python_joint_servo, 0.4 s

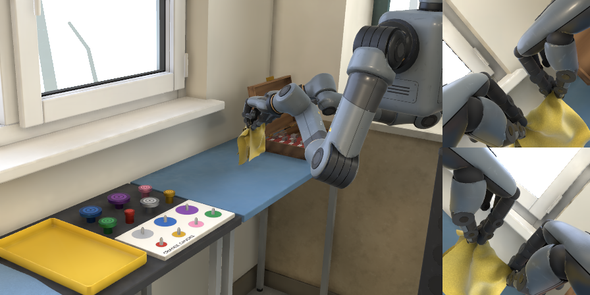R joints 13 26 -48 113 -12 -46 43, 546 22 148, 42 22 -88, 78 41 47, 0, tips 15 38 124, 24 51 125, 6 46 121, -14 43 56. L joints -2 30 -38 123 -22 -50 49, 529 98 152, 47 -9 -88, -86 16 -48, 0, tips 15 -39 123, 24 -49 125, 6 -51 123, -14 -43 57. Torso joints 659. Base. Camera -543 1459 618, 63 -71 -30, -74 -67 3
right.servo_j([0.230, 0.447, -0.841, 1.980, -0.204, -0.805, 0.749])
right.gripper.move(0.000)
right.move_thumb(0.015, 0.038, 0.124)
right.move_index(0.024, 0.051, 0.125)
right.move_middle(0.006, 0.046, 0.121)
right.move_ring(-0.014, 0.043, 0.056)
left.servo_j([-0.032, 0.522, -0.665, 2.147, -0.383, -0.876, 0.854])
left.gripper.move(0.000)
left.move_thumb(0.015, -0.039, 0.123)
left.move_index(0.024, -0.049, 0.125)
left.move_middle(0.006, -0.051, 0.123)
left.move_ring(-0.014, -0.043, 0.057)
torso.move(0.659)
base.move(0.000, 0.000, 0.000)

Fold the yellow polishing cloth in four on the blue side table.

right.servo_j([0.379, 0.383, -0.794, 1.801, -0.152, -0.731, 0.728])
right.move_thumb(0.020, 0.063, 0.114)
right.move_index(0.023, 0.035, 0.119)
right.move_middle(0.006, 0.041, 0.119)
right.move_ring(-0.013, 0.043, 0.056)
left.servo_j([0.120, 0.504, -0.603, 2.004, -0.304, -0.814, 0.824])
left.move_thumb(0.023, -0.079, 0.101)
left.move_index(0.022, -0.027, 0.113)
left.move_middle(0.006, -0.034, 0.113)
left.move_ring(-0.013, -0.043, 0.057)
